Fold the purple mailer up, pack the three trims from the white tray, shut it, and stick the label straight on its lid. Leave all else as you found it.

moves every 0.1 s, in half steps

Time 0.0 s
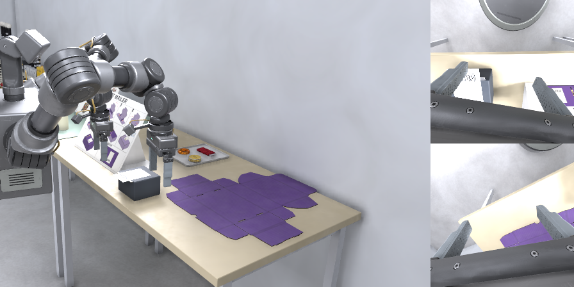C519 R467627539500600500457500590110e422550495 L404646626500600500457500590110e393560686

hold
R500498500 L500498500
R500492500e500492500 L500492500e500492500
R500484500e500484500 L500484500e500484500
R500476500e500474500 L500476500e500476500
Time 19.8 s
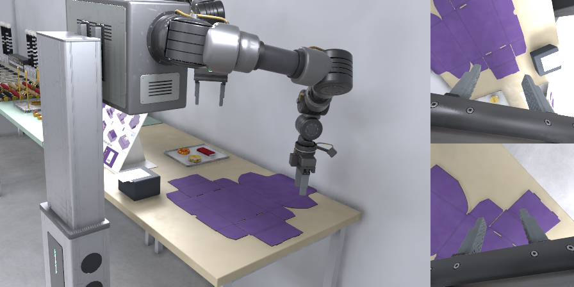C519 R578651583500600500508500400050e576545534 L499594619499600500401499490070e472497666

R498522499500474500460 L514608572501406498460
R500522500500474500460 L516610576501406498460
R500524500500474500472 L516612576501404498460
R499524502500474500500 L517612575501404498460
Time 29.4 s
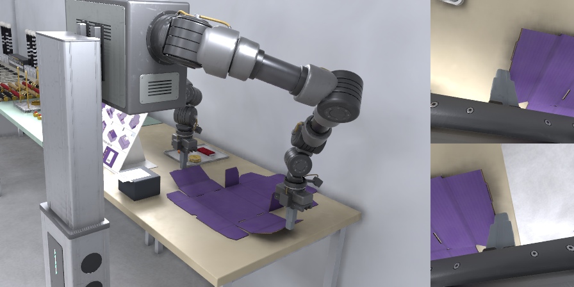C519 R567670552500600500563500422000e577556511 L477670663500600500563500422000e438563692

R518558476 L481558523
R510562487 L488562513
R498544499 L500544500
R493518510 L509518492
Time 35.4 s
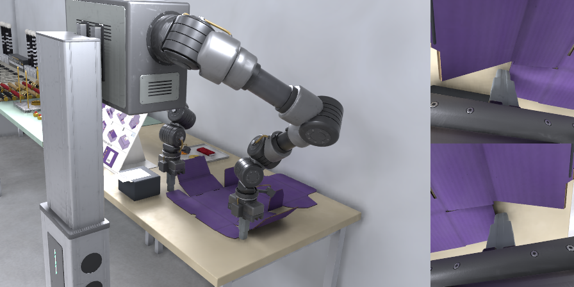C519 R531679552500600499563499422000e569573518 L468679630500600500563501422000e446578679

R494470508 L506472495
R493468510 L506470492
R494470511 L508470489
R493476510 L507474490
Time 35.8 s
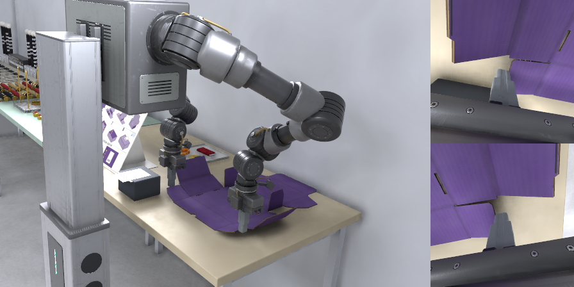C519 R530673553501600499563499422000e571571519 L468673629499600501563501422000e448575680

R503490500 L499490502
R512510487 L489508514
R515530483 L485530517
R507540490 L490540510
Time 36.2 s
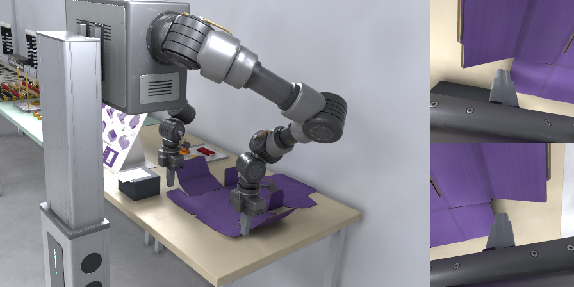C519 R532676551500600500563500422000e571571516 L467676631500600500563500422000e446576681

R496532502 L501534498
R489516512502500501500 L511516488498500499500e510506490
R487494515512500511500 L513494482487500490500
R489480512523500519500e512478434 L510480487477500481500
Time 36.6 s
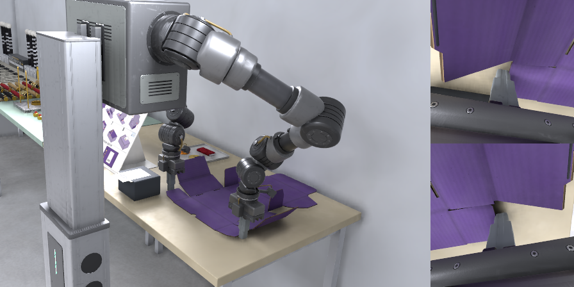C519 R531679552496600504563506422000e570573515 L468679630503600495563494422000e444578681

R485468517531500525500e513470415 L513466482469500475500
R481462523534500525500 L517462477467500473500
R476460529534500525500 L524460471467500473500
R471462536531500525500 L529462464471500476500
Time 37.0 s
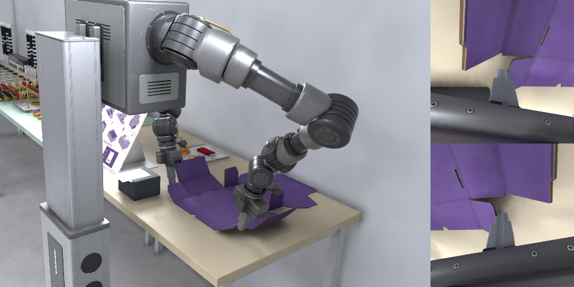C519 R528671555481595524560531426000e571568499 L470671627519595476560469426000e428575690

R465466544523500519500 L535466456477500481500
R468474543514500511500 L535474459487500488500
R467480545 L535480459492500494500
R463494547 L539492454
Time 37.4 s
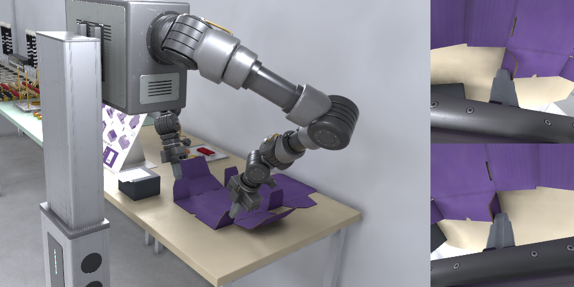C519 R521666564474591532557542430000e571568498 L478667618526591467557458429000e427576690

R458508551497500498500 L540506450503500502500
R456518552492500494500e492530591 L542518446510500507500e587518450
R462532549490500493500 L540532450511498508500e584522443
R469544542490500493500 L535544459508500506500e564526443
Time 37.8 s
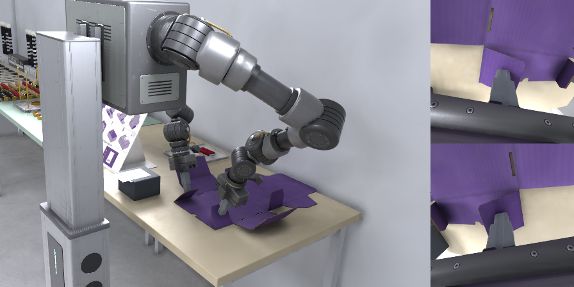C519 R513671574477593528559536428000e569574514 L486671608523593472559464428000e442580681

R476550529 L523550472505500504500
R481546519 L514548481
R490530510 L507530490
R496508502498500499500 L501508496502500501500
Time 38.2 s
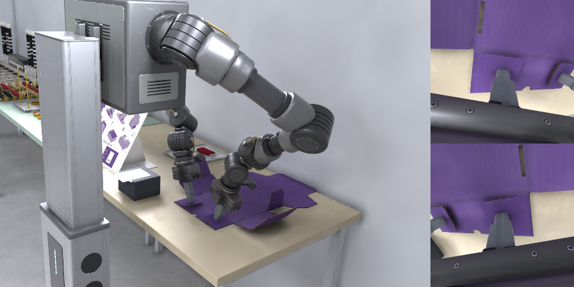C519 R511677577479594526559533427000e565580521 L488677605522594474559466427000e446584674

R503480492490500493500 L495480504508500509500
R514452478481500486500 L483452517517500517500
R534436461475500479500 L469436542525500521500
R547440443472500477500e522440548 L453442557529500521500
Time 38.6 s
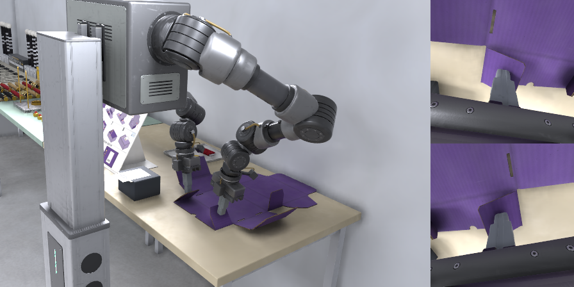C519 R515669572489598514562518423000e567575527 L484669610511598486562482423000e454579674

R554454433472500477500e520444540 L445454568529500521500
R554462438478500479532 L448464564524500518532
R524458471496500482500 L476458529520500500500
R492448507515500483500 L504448491514500481500e548462478
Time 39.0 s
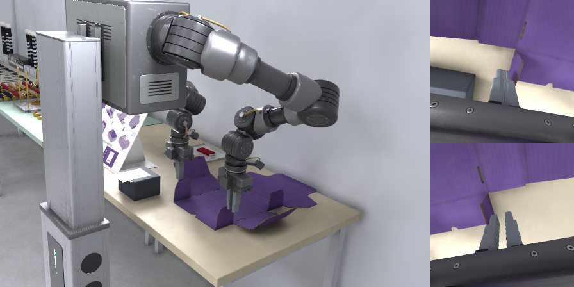C519 R521660564502600506563503422019e570566533 L477661619506600501563497422006e459570674

R481460516518500489500 L514460478507500480500e544468478
L506480489e521482488
hold
R500500503
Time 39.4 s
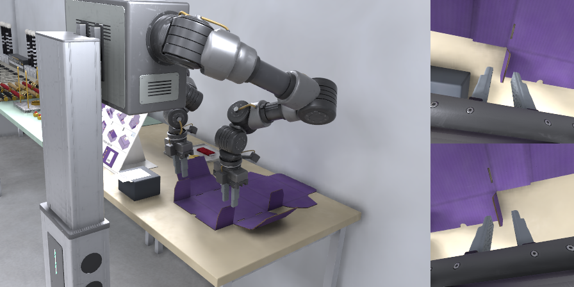C519 R520657565506599512563506423032e570565536 L478657616513599503562494422032e465566672

hold
hold
R498500499
hold
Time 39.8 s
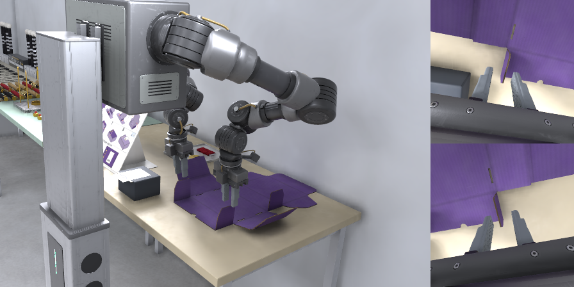C519 R519657565506599512563506423032e570565536 L478657616513599503562494422032e465566672

hold
hold
hold
hold
R498500499 L498500499
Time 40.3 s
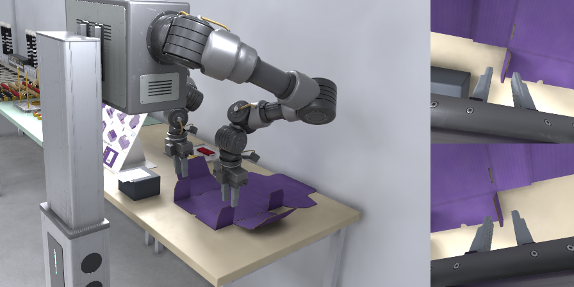C519 R519657565506599512563506423032e570565536 L478657616513599503562494422032e465566672

hold
R498500499 L498500499
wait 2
R500492497502500497500 L491512488507498483500
R498484496505500494500 L488524479514496468500e524538448
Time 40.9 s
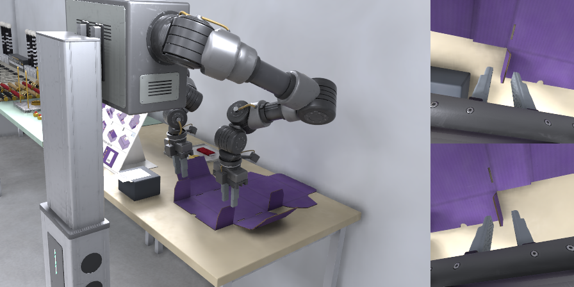C519 R519656565507599512563506422032e570565537 L478657616516599505563494422032e465568670

R496478495507500490500 L494536481512498474500e513542455
R496478495509500492500 L508544493e493532482
R498478496509500492500e491488538 L514554505
R498480499509500492500e490486547 L516552509502500501468
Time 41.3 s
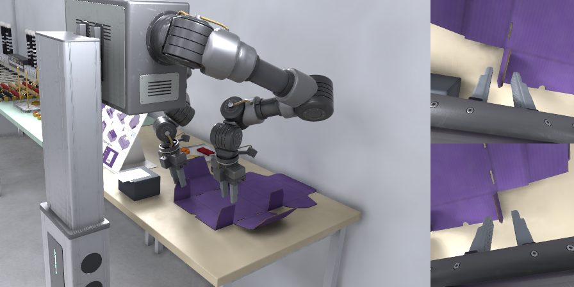C519 R519652564512598518563506423032e569564542 L478666614527596510562491422032e465575665

Re490488537 L511534506
hold
hold
hold
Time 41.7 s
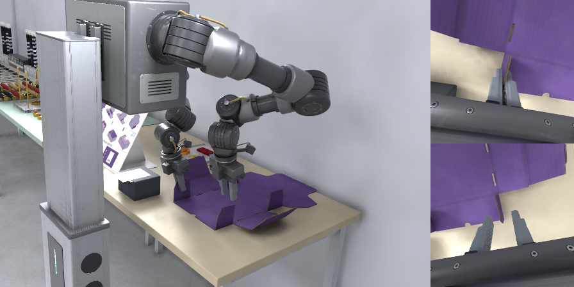C519 R519650564514597520563507423032e567562547 L479670614527596511562491422002e463577665

R500498500
L500500503499500502500
R501502506501502498500 L502496504492500511500
R501506508501504498500 L507492508483500520500
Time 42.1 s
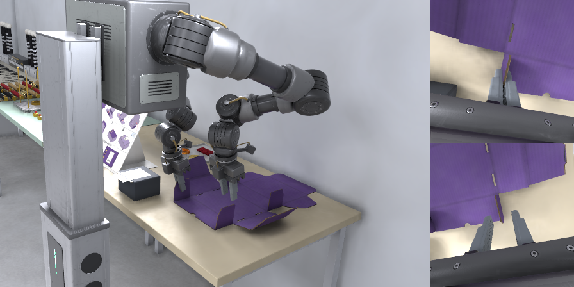C519 R519650564515597521563507423032e567562548 L480670615524597509563492422002e463576666

R502508511502504497500 L511490508475500531500
R503508512502506497500 L514488511470500537500
R503508512502506497500 L516490512468498541500
R503508512501506496500 L517490515466498542500
